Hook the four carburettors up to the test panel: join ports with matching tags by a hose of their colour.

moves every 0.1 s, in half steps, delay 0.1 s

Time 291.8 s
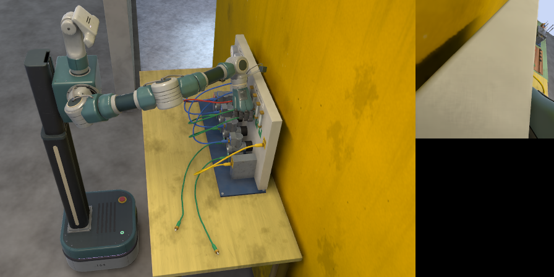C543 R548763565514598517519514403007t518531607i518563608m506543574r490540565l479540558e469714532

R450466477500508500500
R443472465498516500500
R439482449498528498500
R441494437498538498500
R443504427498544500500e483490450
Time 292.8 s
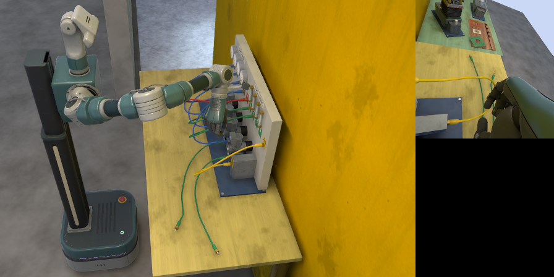C543 R521760533522597502459511409007t518531607i518563608m506543574r490541566l479539559e458705505

R447514425496548502500
R449522425496548502500
R451532429496550502500e479518456
R455546433496552502500e483522462
R459558437496552502500e487530464
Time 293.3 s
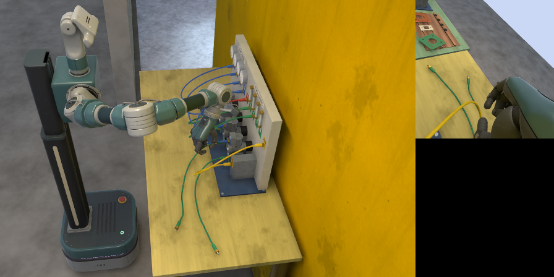C543 R507767512519598489423508437007t518531607i518563608m506543574r490541566l479539559e451709491

R461570441496552504500
R461574443496554504500
R463576443496554502500
R463576443498552502500
R463576445498552504500
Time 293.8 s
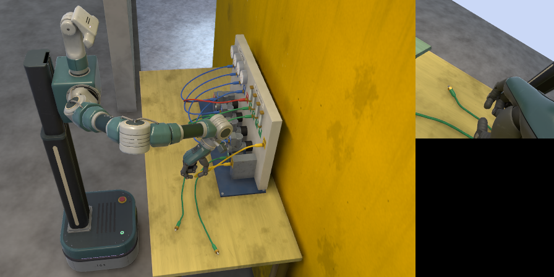C543 R497787495508597479402505482007t518531607i518563608m506543574r490541566l479539559e447719481

R463576443498552504500
R467572447498550502500
R469564451498546502500
R475550462500536502500
R482532476500522502500
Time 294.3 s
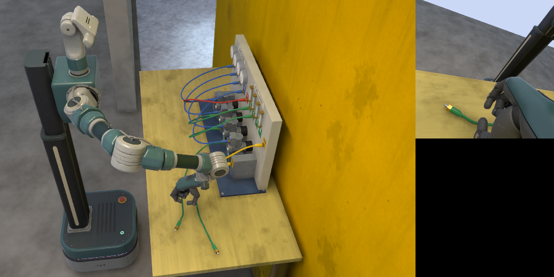C543 R488806480495597477404502528007t518531607i518563608m506543574r490541566l479539559e443730473

R490516488500512500500e494520492
hold
R496500500
hold
hold
R496506494500496500500
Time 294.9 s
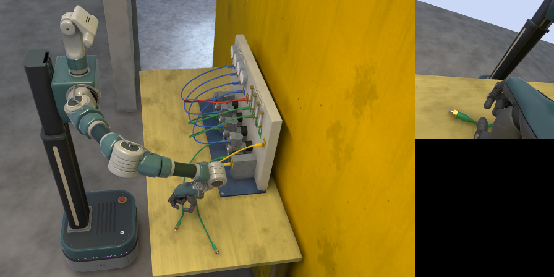C543 R486810478493597477406501535007t518531607i518563608m506543574r490541566l479539559e441734471

R492518484498492502500
R488532474498488502500
R487538470500486500500e498528494
R488540476
R492536486
